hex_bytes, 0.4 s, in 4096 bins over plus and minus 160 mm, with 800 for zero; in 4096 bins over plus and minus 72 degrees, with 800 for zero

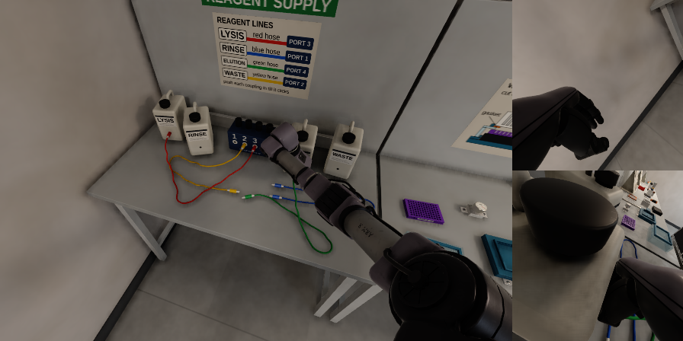R 166 726 659, -18 96 23, 93 24 -28, 8, tips 15 36 124, 21 59 126, 5 59 125, -12 42 56, -28 40 51. L -465 589 -239, -17 97 -20, 88 6 -47, 23, tips 15 -28 125, 22 -66 125, 5 -66 126, -11 -40 66, -27 -38 59. Base. Head -60 48. Camera 1639, 0 74 67, 100 0 0

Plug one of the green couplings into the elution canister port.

81F7FF7FA800800800E4B7B762B8F481A91D8758008EF87D800800800800800800800800800800800800C128008008008008008008008008008008008008008008007FE804800800800
